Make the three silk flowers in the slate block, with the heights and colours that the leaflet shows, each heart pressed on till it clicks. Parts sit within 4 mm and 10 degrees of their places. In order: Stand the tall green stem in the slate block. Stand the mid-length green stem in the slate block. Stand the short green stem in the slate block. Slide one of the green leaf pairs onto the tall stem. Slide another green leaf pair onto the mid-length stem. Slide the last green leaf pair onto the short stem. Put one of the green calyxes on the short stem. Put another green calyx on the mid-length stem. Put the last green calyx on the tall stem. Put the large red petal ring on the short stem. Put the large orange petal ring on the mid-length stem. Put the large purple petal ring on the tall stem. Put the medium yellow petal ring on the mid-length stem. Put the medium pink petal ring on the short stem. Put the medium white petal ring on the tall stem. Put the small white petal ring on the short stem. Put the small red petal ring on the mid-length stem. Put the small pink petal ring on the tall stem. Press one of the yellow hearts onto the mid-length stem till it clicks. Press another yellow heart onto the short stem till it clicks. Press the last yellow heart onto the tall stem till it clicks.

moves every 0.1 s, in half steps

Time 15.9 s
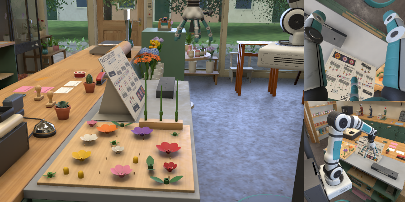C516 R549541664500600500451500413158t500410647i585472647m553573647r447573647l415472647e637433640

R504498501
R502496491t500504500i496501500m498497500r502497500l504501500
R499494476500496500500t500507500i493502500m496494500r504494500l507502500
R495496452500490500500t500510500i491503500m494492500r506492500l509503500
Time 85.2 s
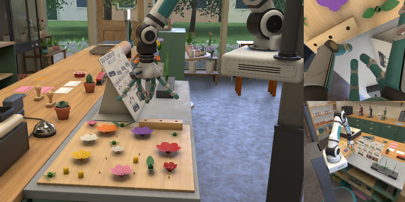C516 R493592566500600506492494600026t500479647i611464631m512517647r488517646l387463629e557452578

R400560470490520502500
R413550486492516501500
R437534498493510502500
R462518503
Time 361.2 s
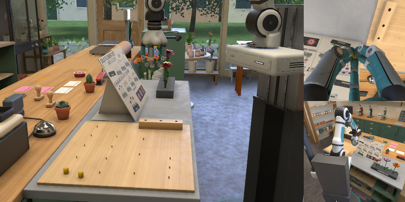C516 R502563589500600499423499436010t500489647i511497646m508511647r492511647l488496646e583437605

R515478628503516500500
R517478628503516500500
R516480629501516498500
R516480629501516498500
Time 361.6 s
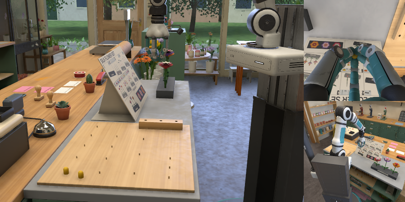C516 R506558620500600499416499446010t500489647i511497646m508511647r492511647l488496646e588434613

R516482629503516500500
R516482629503516500500
R516484629503514500500
R516484629501514498500
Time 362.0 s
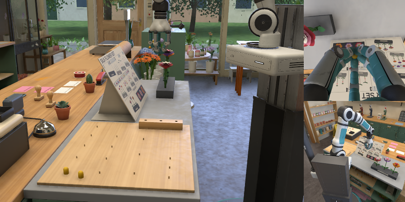C516 R510554647500600499410499456010t500489647i511497646m508511647r492511647l488496646e590434620

R516486629501514498500
R515488631503514500500
R516490629503514500500
R516490629502512501500
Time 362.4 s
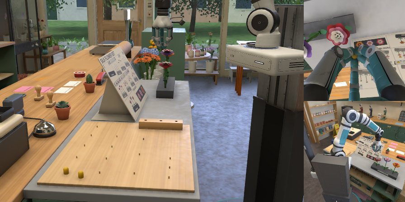C516 R513552672500600499406500465010t500489647i511497646m508511647r492511647l488496646e587437629

R516492629500512500500
R516494629501512498500
R517498628503510500500
R519500626503510500500
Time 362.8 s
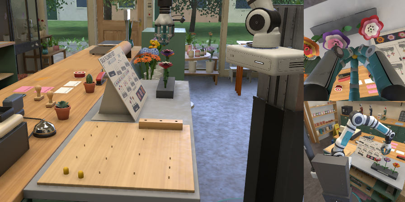C516 R517551703500600499403500474010t500489647i511497646m508511647r492511647l488496646e584442642

R519502626503510500500
R517508625502508501500
R516518616502508501500
R515526602
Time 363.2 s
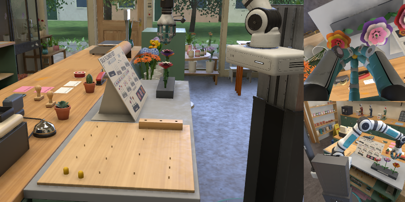C516 R521553730500600499402500480010t500489647i511497646m508511647r492511647l488496646e580453657

R510528570503504500500t500514492l516507489
R505528535
R502516510
R503504500
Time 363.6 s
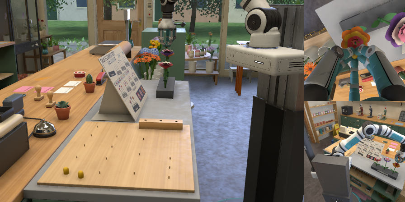C516 R522559741500600499402500482010t500489647i511497646m508511647r492511647l488497646e578460664

hold
hold
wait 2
R500500497
R499500494
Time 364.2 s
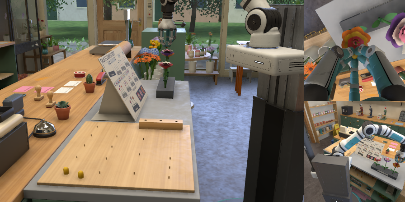C516 R522559741500600500402500482010t500489647i511497646m508511647r492511647l488497646e578459664

R499498494
hold
hold
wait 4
R507502495
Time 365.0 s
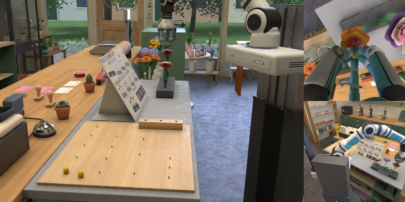C516 R522559740500600500402500482010t500489647i511497646m508511647r492511647l488497646e578459663

R511508493
R512510492
R509512492
R505512497
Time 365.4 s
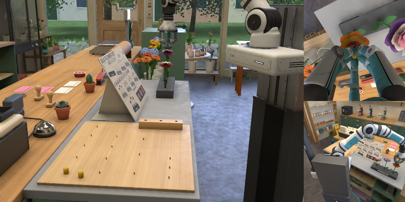C516 R523561739500600500402500482010t500489647i511497646m508511647r492511647l488497646e579458663

R503514500
R501512498
R503512497
R503512497
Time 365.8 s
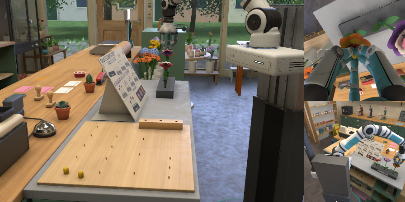C516 R524564739500600500402500482010t500489647i511497646m508511647r492511647l488497646e578459664

R501512498i483506489m486485488l517505489
R501512498
R503516497
R503520497
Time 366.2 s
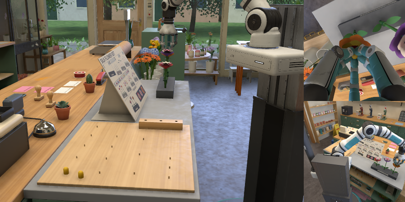C516 R524566739500600500402500482010t500489647i511497646m508512647r492511647l488496646e578460664

R501524496
R501524496i483505489m489483488
R504520495
R504510495
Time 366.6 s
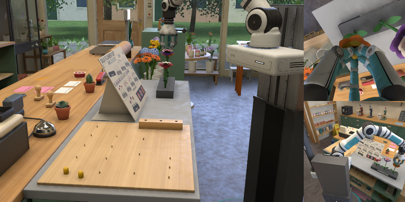C516 R524566739499600501402500482009t500489647i511497646m508511647r492511647l488496646e578460665

R503500497
R500498497
hold
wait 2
R503498497t500508496i491503495m494492495r506491495l509503495
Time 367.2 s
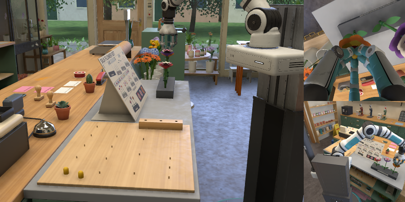C516 R524566739500600500402500482010t500489647i511497646m508511647r492511647l488496646e578460664

R503496497t500501500i499500500m500499500r500499500l501500500
R501494498t500499500i501500500m500501500r500501500l499500500
R501494498m500500499r500501499
R501492498t500499499i500500499m500500499r500500499l500500499
